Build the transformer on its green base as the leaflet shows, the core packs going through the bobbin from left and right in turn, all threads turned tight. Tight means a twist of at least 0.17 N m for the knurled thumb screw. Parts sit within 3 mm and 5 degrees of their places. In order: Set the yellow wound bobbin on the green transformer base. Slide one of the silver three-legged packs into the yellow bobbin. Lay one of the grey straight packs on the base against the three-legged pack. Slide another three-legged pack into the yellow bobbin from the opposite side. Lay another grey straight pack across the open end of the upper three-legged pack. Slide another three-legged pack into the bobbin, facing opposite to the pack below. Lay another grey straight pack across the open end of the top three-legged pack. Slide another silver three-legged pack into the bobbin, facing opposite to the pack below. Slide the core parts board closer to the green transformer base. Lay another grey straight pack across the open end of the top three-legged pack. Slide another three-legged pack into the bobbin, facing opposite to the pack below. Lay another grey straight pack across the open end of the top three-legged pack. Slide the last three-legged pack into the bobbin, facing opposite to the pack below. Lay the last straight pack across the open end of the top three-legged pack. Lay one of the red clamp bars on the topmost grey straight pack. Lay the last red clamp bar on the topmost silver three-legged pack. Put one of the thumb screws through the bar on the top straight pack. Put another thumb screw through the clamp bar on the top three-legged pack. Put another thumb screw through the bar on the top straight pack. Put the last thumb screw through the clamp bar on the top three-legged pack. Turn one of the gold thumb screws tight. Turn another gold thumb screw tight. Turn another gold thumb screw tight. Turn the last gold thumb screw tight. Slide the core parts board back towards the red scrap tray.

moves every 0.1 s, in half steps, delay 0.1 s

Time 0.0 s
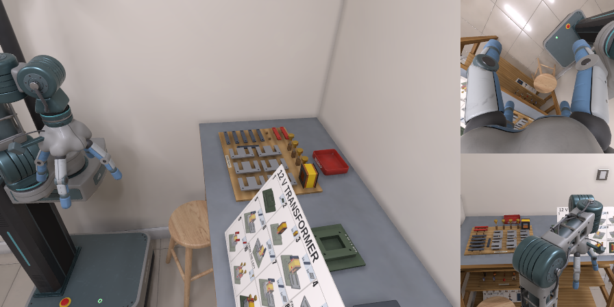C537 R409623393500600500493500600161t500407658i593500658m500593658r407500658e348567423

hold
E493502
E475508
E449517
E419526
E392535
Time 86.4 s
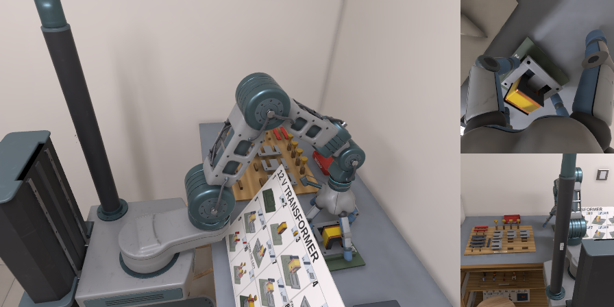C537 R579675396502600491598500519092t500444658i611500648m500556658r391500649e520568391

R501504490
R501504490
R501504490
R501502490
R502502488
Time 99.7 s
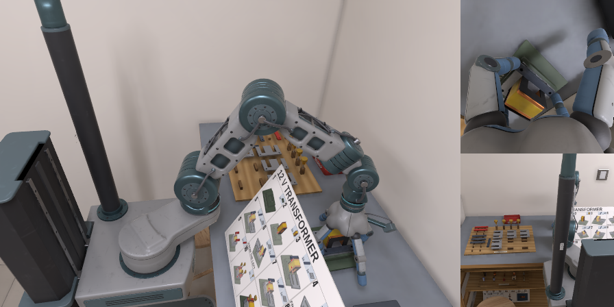C537 R583676380503600493402501481093t500445658i612500647m500556658r388500647e520572393

Rt500501500m500501500
Rt500498500m500502500
Rt500496500m500504500
Rm500503500
Rt500497500i501500499m500502500r499500499
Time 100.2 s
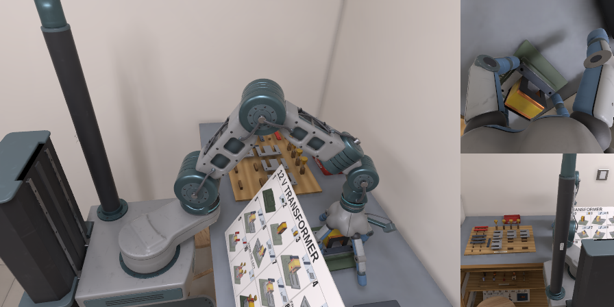C537 R583676380503600493402501481098t500442658i612500647m500559658r388500647e520572393

Ri506500496r494500496
Ri507500495r493500495
Ri507500495r493500495
Ri507500495r493500495
R500496500
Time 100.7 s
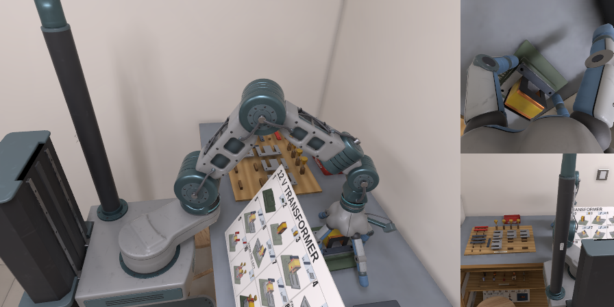C537 R583676380503600493402501481101t500440658i619500642m500560658r381500642e520572393

R500490500i504500497
R500474500r498500498
R500454500r499500499
R499440504500496500500
R494440511501486503500
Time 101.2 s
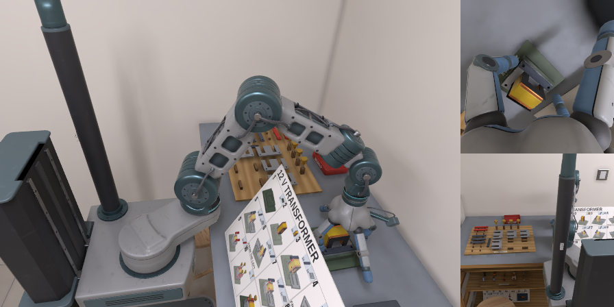C537 R583669380503600493402501480101t500440658i624500638m500560658r376500638e518571393

R489450526501468504500
R482462545502446505500
R475474563502428505500
R472482573502416505500
R471486577504410506500
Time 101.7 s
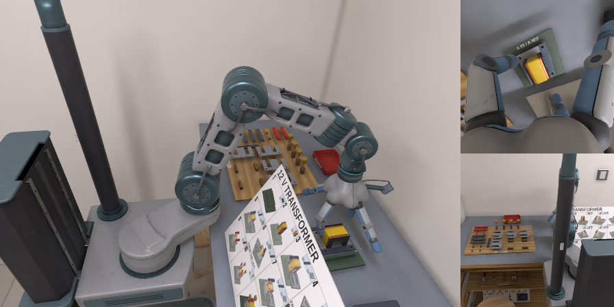C537 R578658391502600495420499440101t500440658i624500638m500560658r376500638e510567396

R469490574504408506500
R469494574505406504500
R471496577506406502500
R468500578506408502500
R468502578504408501500
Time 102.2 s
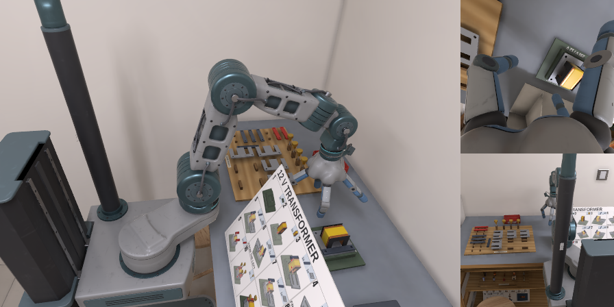C537 R570656412501600500494500400101t500440658i624500638m500560658r376500638e504565400

R469504576504408499500
R471504577506408500500e489500519
R471508575506408500500
R471510577505408498500
R469514576506408496500
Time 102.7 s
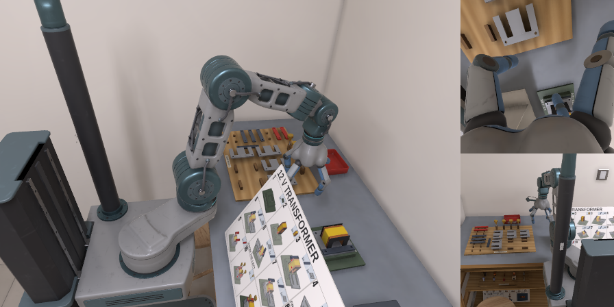C537 R562657432499600505571504430101t500440658i624500638m500560658r376500638e500564405

R469518574508410496500
R473522571508416496500
R476526562506426496500
R481528548506440496500
R485528535504456495500
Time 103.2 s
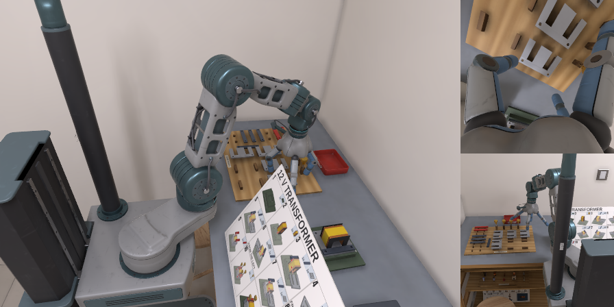C537 R555663451498600509600502498101t500440658i624500638m500560658r376500638e501565410

R490524522503474497500
R493520513503486499500
R498514506
R500508500500498500500
R500504500
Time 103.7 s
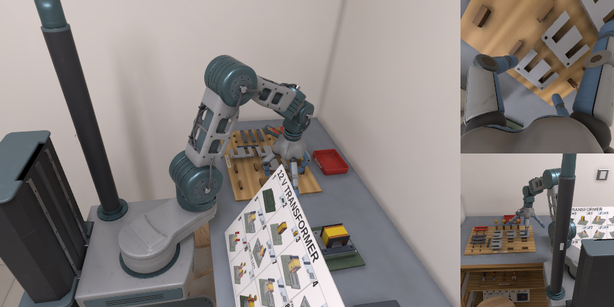C537 R553668455498599510599500517101t500440658i624500638m500560658r376500638e503567413

hold
hold
hold
R500516500
R500534500
R500542500
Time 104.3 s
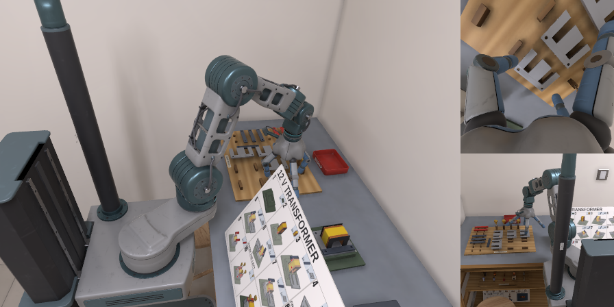C537 R553670455498599510599500517101t500440658i624500638m500560658r376500638e504567413

R500540500
R500528500
R500516500
R500506500
hold
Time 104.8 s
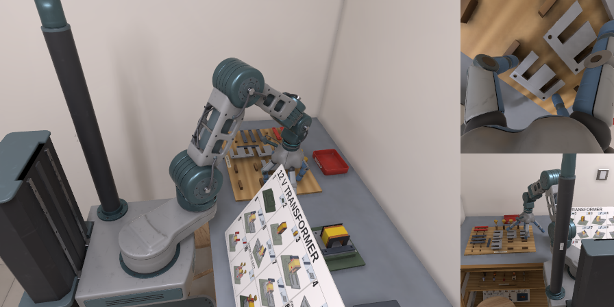C537 R553678455498599510599500517101t500440658i624500638m500560658r376500638e508569416

hold
R500500500t500505500m500495500
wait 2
Rt500500499m500495500
Rt500502499m500496499r501500501
Rt500506499i497500502m500492499r504500503
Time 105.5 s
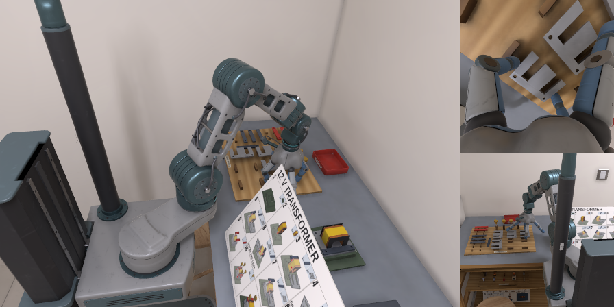C537 R553679455498599510599500517094t500443657i624500638m500556658r376500638e508569416

Rt500507500i493500506m500491499r507500506
Rt500507500m500491499
Ri493500505m500490499r507500505
Ri493500505r507500505
R500498500i493500505r507500505
R500494500i493500505r507500505
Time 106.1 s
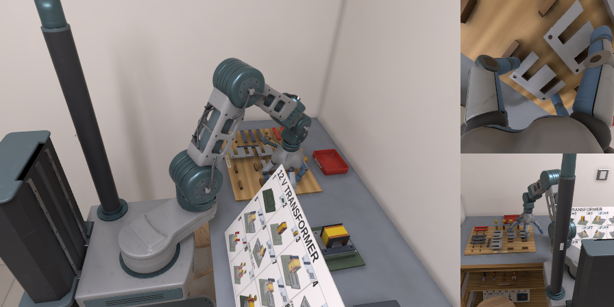C537 R553679455498599510599500517092t500445657i615500645m500556657r385500645e508569416

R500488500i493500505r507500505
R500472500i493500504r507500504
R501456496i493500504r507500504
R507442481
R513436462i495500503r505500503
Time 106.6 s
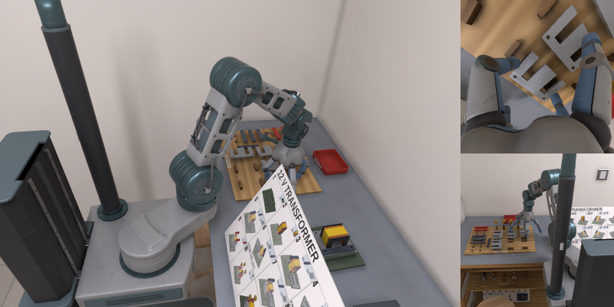C537 R553674455498599510599500517092t500445657i605500652m500556657r395500652e505568414

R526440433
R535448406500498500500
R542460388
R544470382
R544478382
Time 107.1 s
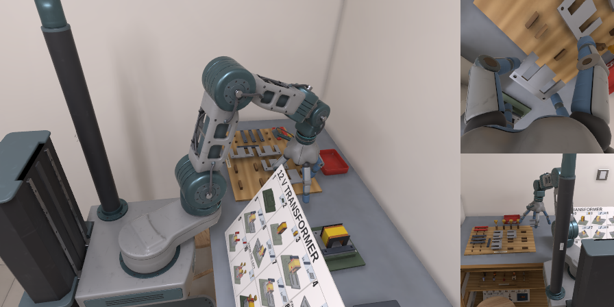C537 R560659436499599511598500518091t500445657i600500655m500555657r400500655e502564402

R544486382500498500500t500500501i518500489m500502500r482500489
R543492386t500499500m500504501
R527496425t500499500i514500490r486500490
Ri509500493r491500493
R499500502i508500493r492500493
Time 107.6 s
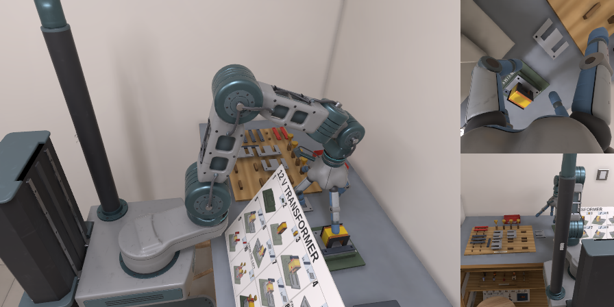C537 R571656408498599511598500519082t500450657i616500645m500550657r384500645e506563389

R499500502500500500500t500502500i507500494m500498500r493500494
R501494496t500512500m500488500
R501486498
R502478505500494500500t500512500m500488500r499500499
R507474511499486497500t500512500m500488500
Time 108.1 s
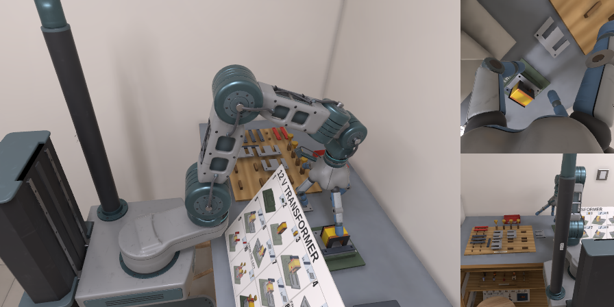C537 R571654407498599511598500519066t500458657i623500639m500543658r377500639e506563389

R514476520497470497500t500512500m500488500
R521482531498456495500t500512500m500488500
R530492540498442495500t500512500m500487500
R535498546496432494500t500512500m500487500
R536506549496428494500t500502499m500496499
